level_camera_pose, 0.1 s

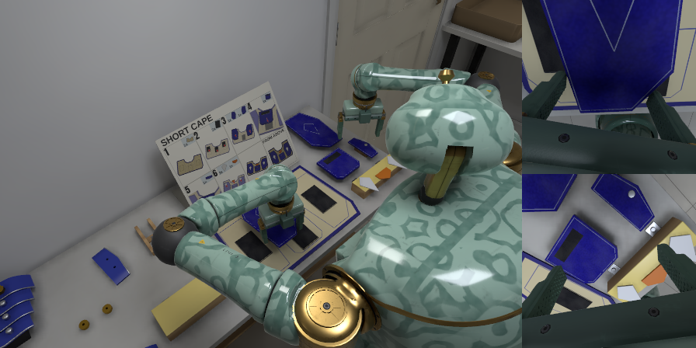R 256 810 893, 0 100 -1, 100 0 1, 110. L -7 871 570, 0 100 -2, 92 1 39, 97. Base. Camera 1746, -6 74 67, 100 8 0
R564702473500600499600500501110 L498718393500600498592501539097 B500500500

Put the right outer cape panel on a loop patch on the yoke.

R559708481499600500597501525110 L511718401500600499592500539090
